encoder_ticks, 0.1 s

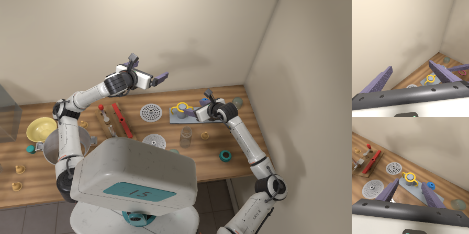R joints 82 22 -69 84 -99 62 -1, 602 50 188, 36 60 -71, 86 -51 0, 79. L joints 82 47 -41 118 -129 100 48, 569 248 369, 85 1 -53, 1 -100 0, 128. Torso joints 360. Base. Camera -54 -142 1139, 50 21 -84, 44 -90 3
2981,2302,1260,3000,922,2753,2040,79,2979,2581,1581,3386,578,3188,2600,128,360,0,0,2048

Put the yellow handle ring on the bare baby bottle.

2983,2207,1240,2873,912,2740,2004,79,2978,2582,1581,3386,576,3189,2601,128,360,0,0,2048
